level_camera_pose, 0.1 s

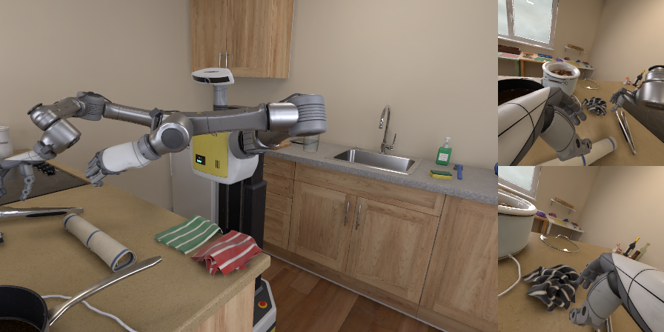R -696 357 820, -16 96 -22, -97 -20 -16, 46, tips 13 20 134, 25 82 135, 6 82 136, -12 83 131. L -361 248 740, -52 64 56, 74 0 68, 34, tips 15 -26 134, 25 -76 135, 7 -76 135, -11 -76 131. Base. Camera 1400, 1 28 96, 100 -4 0
R326589455484596478403480484046t500500500i500500500m500500500r500500500 L410562435448564556574500568034t500500500i500500500m500500500r500500500 B500500500

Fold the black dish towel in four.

R326592453482595474402480496046m500499500 Lt500501500
